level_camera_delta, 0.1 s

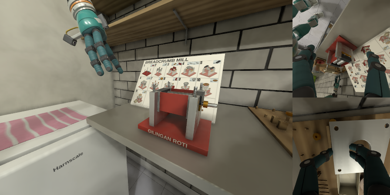R 671 97 297, -1 99 16, 81 10 -57, 35, tips 0 -28 145, 12 25 147, -12 25 147. L -98 -13 304, 42 91 0, -1 0 100, 126, tips 0 75 146, 12 -74 146, -12 -74 147. Base. Head -20 14. Camera 184, 0 24 97, 100 0 0

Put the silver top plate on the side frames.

R447478504499500499485t500532486i500472489m500473489 L499500500t500500500i500500500m500500500
